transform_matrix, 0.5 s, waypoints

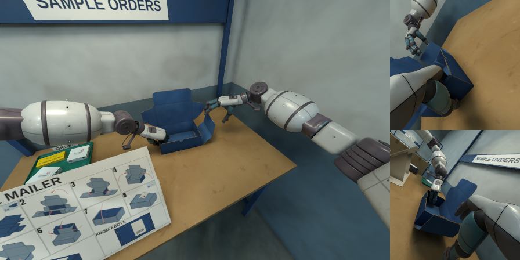R 866 -84 139, 10 43 -89, 2 90 44, 99, tips 22 -1 153, 30 118 155, 6 118 154. L 738 234 25, 33 10 -94, -30 95 0, 3, tips 21 -49 152, 30 -73 152, 6 -72 153. Base. Head 3 40. Camera 224 4 567, 77 4 -64, 5 -100 0
right matrix: -0.994 0.018 0.105 0.866 0.062 0.899 0.434 -0.084 -0.086 0.438 -0.895 0.139; gripper: 0.099; thumb: 0.022 -0.001 0.153; index: 0.030 0.118 0.155; middle: 0.006 0.118 0.154
left matrix: -0.894 -0.299 0.335 0.738 -0.282 0.954 0.101 0.234 -0.350 -0.004 -0.937 0.025; gripper: 0.003; thumb: 0.021 -0.049 0.152; index: 0.030 -0.073 0.152; middle: 0.006 -0.072 0.153
base: 0.000 0.000 0.000
head: 0.051 0.698

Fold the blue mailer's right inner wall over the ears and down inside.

right matrix: -0.992 0.046 0.120 0.888 0.091 0.912 0.401 -0.135 -0.091 0.408 -0.908 0.138; gripper: 0.100; index: 0.030 0.118 0.154
left matrix: -0.896 -0.297 0.330 0.738 -0.278 0.955 0.105 0.234 -0.346 0.002 -0.938 0.018; gripper: 0.000; thumb: 0.024 -0.076 0.140; index: 0.029 -0.060 0.147; middle: 0.006 -0.064 0.150
